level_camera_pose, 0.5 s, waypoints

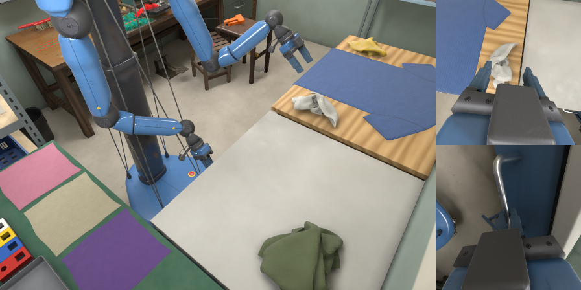R -56 993 801, 47 79 -38, 61 -61 -50, 12. L 347 641 1078, 60 71 -37, -62 12 -77, 70. Base. Camera 1047, -2 72 69, 100 3 0
R486748450547579462561439450012 L587660519560571463438512423070 B500500500

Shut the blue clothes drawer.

R486748450547579462561439450033
